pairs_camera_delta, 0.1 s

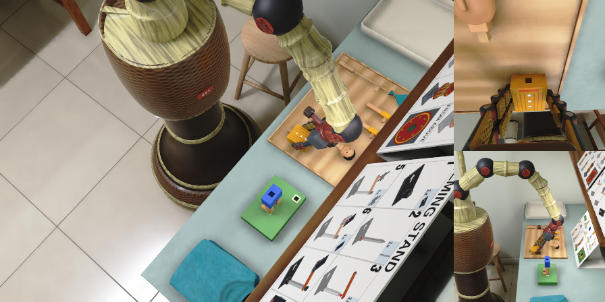R 242 -43 1643, -28 7 96, -64 73 -24, 57. Base. Camera 1541, -12 -41 -91

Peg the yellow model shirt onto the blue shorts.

position x=-1 y=-4 z=-8 grip=-10 | base forward=+0 left=+0 turn_left=+0.0
